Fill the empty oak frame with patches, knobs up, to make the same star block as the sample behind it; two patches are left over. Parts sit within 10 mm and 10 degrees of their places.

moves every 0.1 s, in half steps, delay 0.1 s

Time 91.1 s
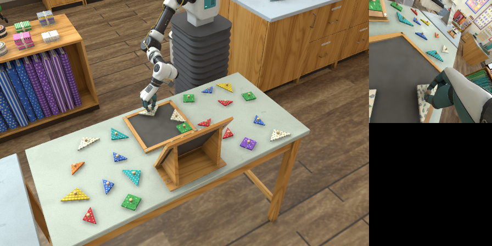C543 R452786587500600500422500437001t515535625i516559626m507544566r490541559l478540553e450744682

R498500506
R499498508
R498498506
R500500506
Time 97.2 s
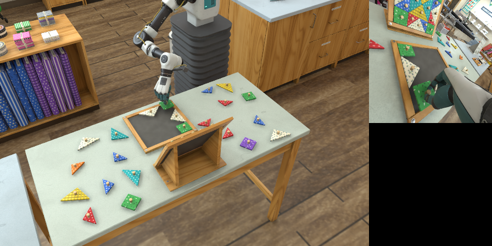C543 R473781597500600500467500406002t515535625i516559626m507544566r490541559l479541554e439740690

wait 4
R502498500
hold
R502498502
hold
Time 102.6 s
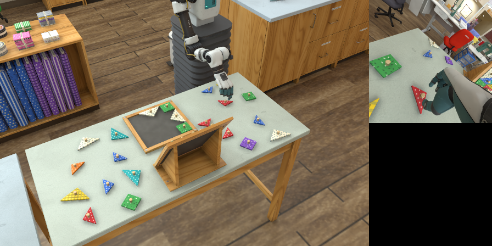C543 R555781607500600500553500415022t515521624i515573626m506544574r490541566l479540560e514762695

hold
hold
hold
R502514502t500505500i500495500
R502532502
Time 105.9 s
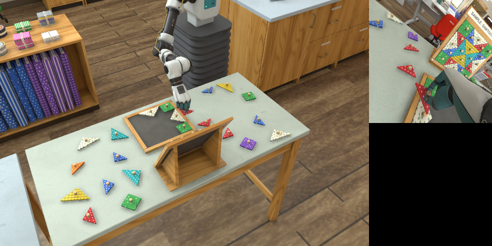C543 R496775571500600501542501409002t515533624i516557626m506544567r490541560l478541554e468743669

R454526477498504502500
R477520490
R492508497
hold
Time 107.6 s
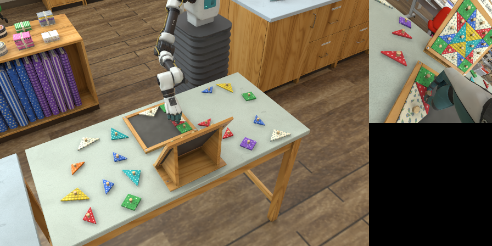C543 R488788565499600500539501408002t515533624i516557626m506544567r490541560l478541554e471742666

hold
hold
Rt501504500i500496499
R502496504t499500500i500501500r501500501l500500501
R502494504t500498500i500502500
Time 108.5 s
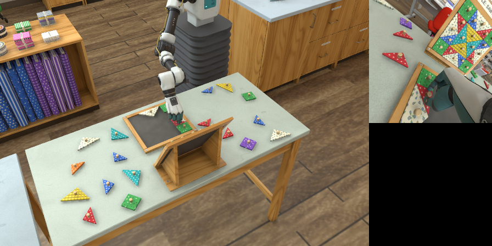C543 R489787565500600501539501408010t514528625i515561626m506544567r491541560l478541555e471742666

R516456503t501498500m500499504r500499503l500500502
R548454503m500500502r500500502
R582462502m500500502r500500502l500500502
R604476503500502500500
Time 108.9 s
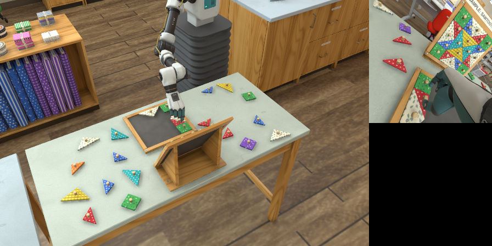C543 R493780565500600500539501408023t515521624i515573625m506543573r490540564l478541557e472741666

R612490502i500499500l501499502
R606502503500502500500
R592508504
R568512503
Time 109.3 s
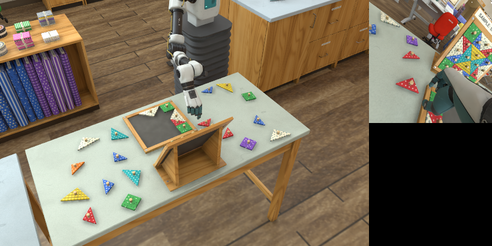C543 R515778565500600501538501408022t515521624i515573625m506543574r490540566l479540559e489744664

R546514503
R524510502
hold
hold
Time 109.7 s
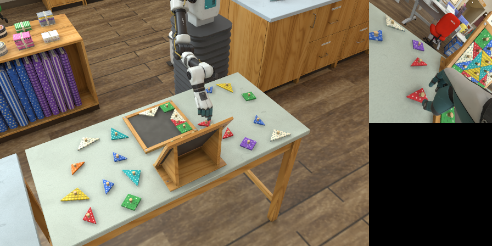C543 R526781566500600501538501407022t515521624i515572625m506543574r490540566l479540559e498744665

hold
R500514504498502500500t500504500i500496500
R500530504
R500538504t500504500i500496500
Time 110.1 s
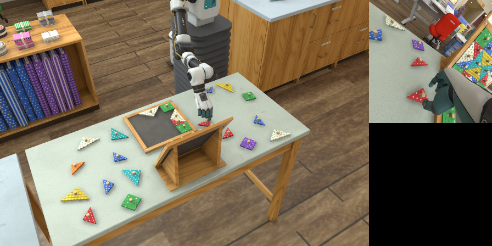C543 R526783566500600500537500407019t515523624i515571625m506543574r490540566l479540559e498744665

R498526502t500504500i500496500
R500518502i500496500
R500508502t500504500i500496500
R502502502t500504500i500496500
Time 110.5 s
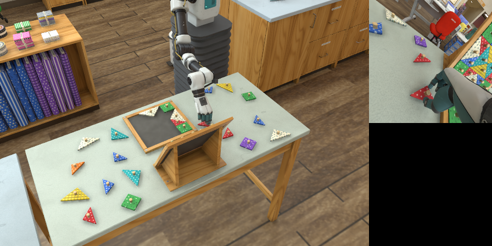C543 R525789566500600500537500407013t515527624i516566625m506543574r490540566l479540559e499745666

Rt500504500i500496500
Rt500504500i500496500
Rt500504500i500495500
Rt500504500i500495500
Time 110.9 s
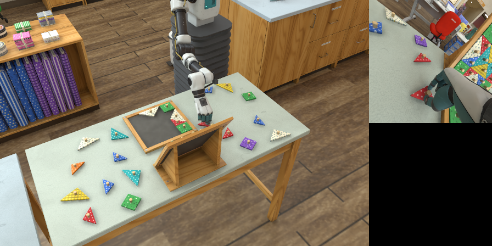C543 R526790565500600500537500407006t515532624i516561625m506544574r490540566l479540559e499745666

Rt499504500i500495500
Rt500501499i500498499
R500496504t500505498i501494498m500500498r500500498l500500498
Rm500500497r500500497
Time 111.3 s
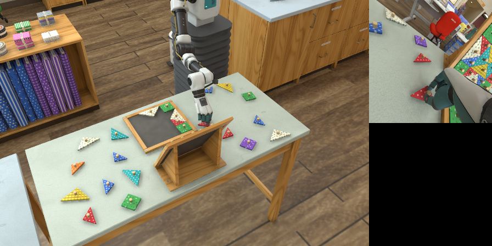C543 R526790565500600500537500407003t515533624i516559626m506544574r490540566l479540559e499745666

Rt501507499m500500497l500500497
Rt501506499m500500497r500500497
R500492502m500500497r500500497l500500498
R500488502m500500497l500501498
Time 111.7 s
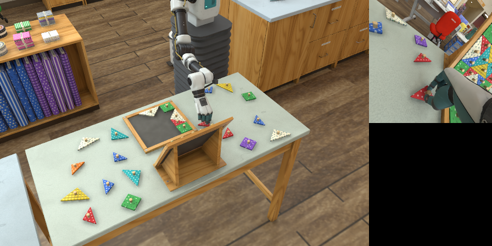C543 R526790566500600500537500407002t515534624i516558625m506544570r490540562l479540556e499745666

R500476502
R498460504m500500498r500501498l500501498
R487446509500496500500
R463438517500488500500
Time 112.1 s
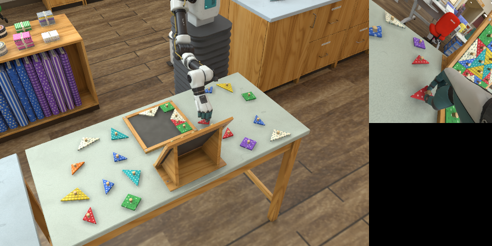C543 R525784566500600500537500407002t515534624i516558625m506544567r490540560l478541554e499745666

R436444526500478500500
R410460534500472498500
R398478539502468498500
R395486541502466500500
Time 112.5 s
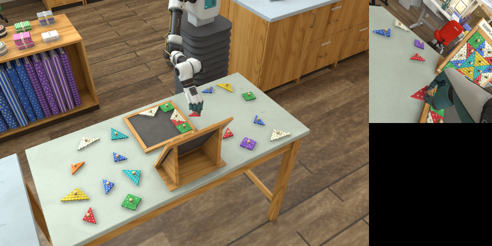C543 R511775571500600499551499414002t515534624i516558625m507544567r490541559l478541553e483745666

R397490541502464500500
R397496541500464500500
R399500541500466498500
R397502541500466498500
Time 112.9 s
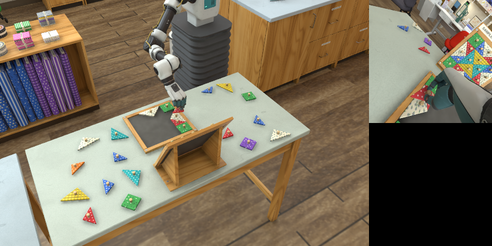C543 R489775578500600500571500430002t515534624i516558625m507544567r490541559l478541553e456738671

R398506539502468500500
R408514536500472500500
R430520529500478500500
R453524519500484500500
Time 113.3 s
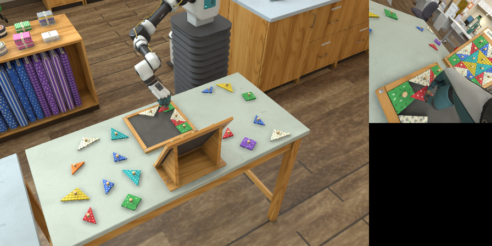C543 R469777585500600500585500447002t515534624i516558625m507544567r490541559l478541553e437723675

R475522512502490500500
R492512507
hold
hold
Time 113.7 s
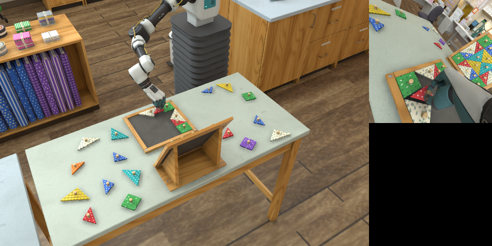C543 R464781587500600500588500452002t515534624i516558625m507544567r490541559l478541553e436722675

hold
hold
R502508504
R502520502
R502524502
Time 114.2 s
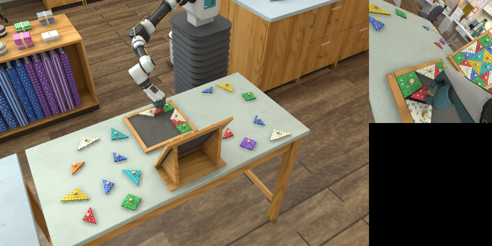C543 R464783587500600500588500452002t515534624i516558625m507544567r490541559l478541553e437722675

R502520502
R500512506
R501506510
R499502514498500500500
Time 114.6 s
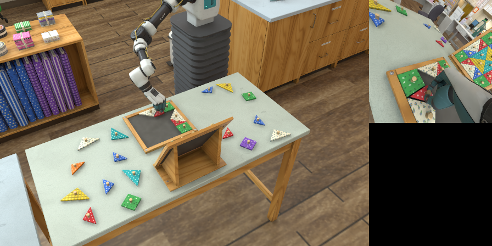C543 R464787587500600500588500452002t515534624i516558625m507544567r490541559l478541553e439726675

R499498518
hold
R501498508
hold
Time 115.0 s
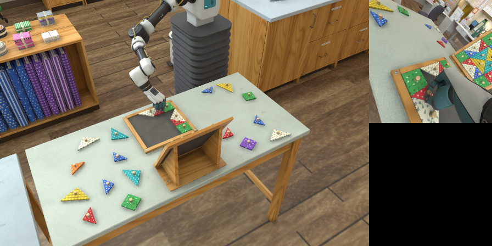C543 R464788589500600499588500452002t515534624i516558626m507544567r490541559l478541553e435724677

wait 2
Rt501503499i500497499
R500494502t501500500i500499500
Rt500498500i500502500
R502492502t500496500i500504500
R502486504t500489500i500511499m500500502r500500502l500500501
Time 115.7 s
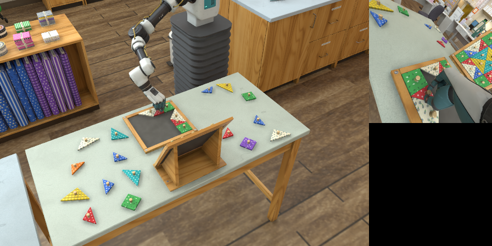C543 R464788589500600500588500452004t515533624i516560626m507544567r490541559l478541553e435723677

R502478504t500488500i499513500m500499503r500500503l500499504
R504468506500498500500t500491500i499509500m500500505r500500504
R513458509500494500500m500500505r500501503l500500503
R534456524500486500500t500499500m500500502r500500502l500500502
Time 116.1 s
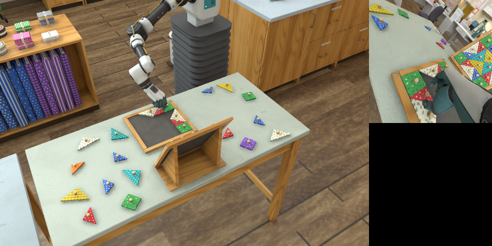C543 R464783590500600500588500453022t515521624i515572626m507543571r490541563l478540557e433720677

R559460540500476500500m500500502r500500502
R578470551500468500500
R584480556500464500500r500499502l501499501
R586488558500464500500l501499501
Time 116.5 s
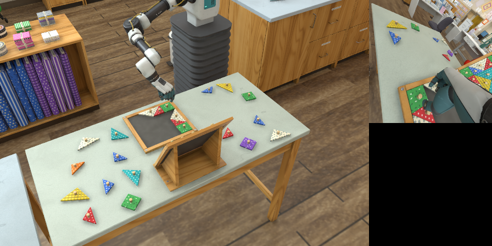C543 R476776598500600500595500469022t515521624i515573626m507543573r490541565l478540558e429713678

R586490556500464500500
R586492556502464500500
R586492556502464500500
R584496556500464500500m500500501
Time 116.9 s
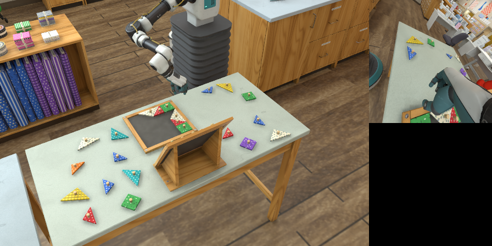C543 R494775610500600500600500495022t515521624i515573626m507543574r490540566l479539559e432719679

R584498554500464500500
R588502556500462498500
R586502556500464500500
R586504556500464500500
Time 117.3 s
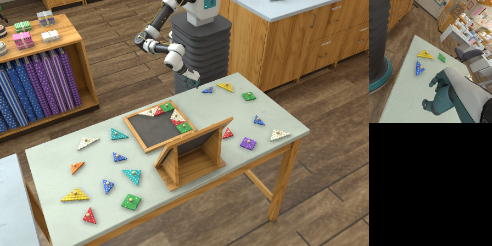C543 R511776622500600499598500522022t515521624i515573626m507543574r490540566l479539559e443735679

R584506554502464500500
R580510551502466500500
R569512545500472500500
R553516536500478500500
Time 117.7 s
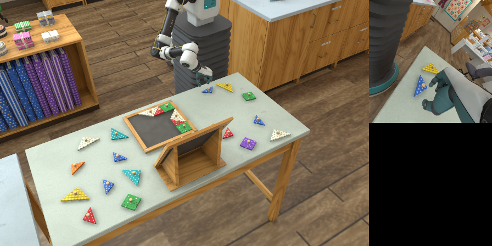C543 R528778633501600500589500545022t515521624i515573626m507543574r490540566l479539559e464752681

R536518526500484500500
R519510513
R506502506
hold
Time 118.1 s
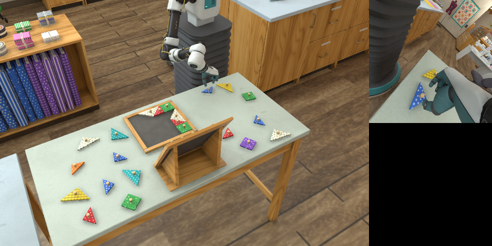C543 R534781637501600500585500553022t515521624i515573626m507543574r490540566l479539559e477758685

hold
R500516502500500502500t500505500i500494500
R500534502
R500538502t500505500i500494500
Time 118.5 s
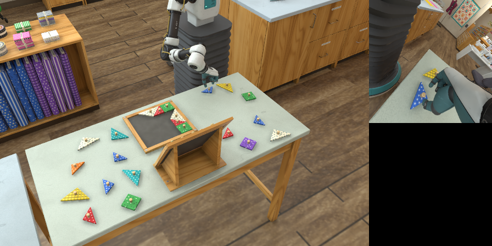C543 R534783637500600500585500553019t515523624i515570626m507543574r490540566l479539559e477759685

R500528502t500504500i500494500
R500518502t500504500i500494500
R500512502t500504500i501494500
Rt500504500i501494500
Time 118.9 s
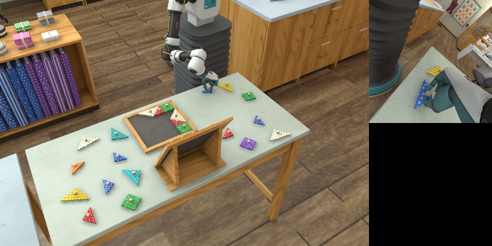C543 R533789637500600500585500553010t515528624i515562626m507543574r490540566l479539559e479760688

Rt500504500i501494500
Rt500504500i501494500
Rt500505500i501494500
Rt500503499i500495498m500500499
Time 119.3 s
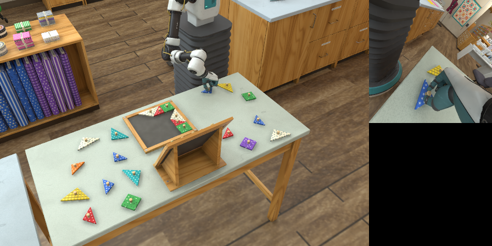C543 R533790637500600500585500553004t515532625i516557626m507543574r490540566l479539559e479760688

R500494502t501506498i501493497m500500497r500500498l500500498
R502488502i501494497r500500497
R502476502t501510498i501492498m500500497l501500497
R500460500m500500497r500500497
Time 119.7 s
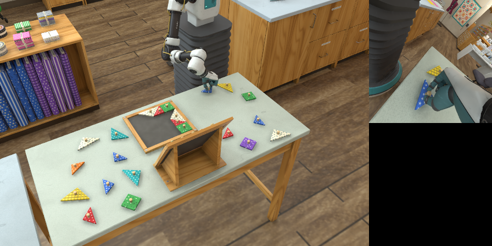C543 R533788637500600500585500553003t515532624i516556626m507543572r490540564l479539558e478760688

R494448494500508500500t500508499i501491498m500500497r500500497l500500498
R483442485500522500500
R474452478500534500500m500500497r500501498l500501498
R468468474500540500500
